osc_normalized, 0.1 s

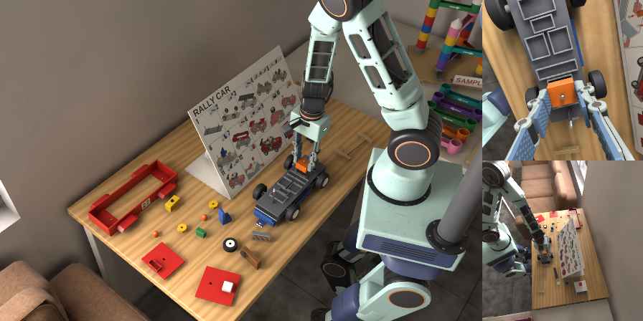R 273 -160 98, -1 0 -100, 91 -41 0, 37. Base. Camera 192 845 1138, 18 -66 -73, -96 -28 1

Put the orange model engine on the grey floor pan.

[-0.001, -0.002, -0.003, 0.005, -0.002, 0.005, 0.55, 0.000, 0.000, 0.000]
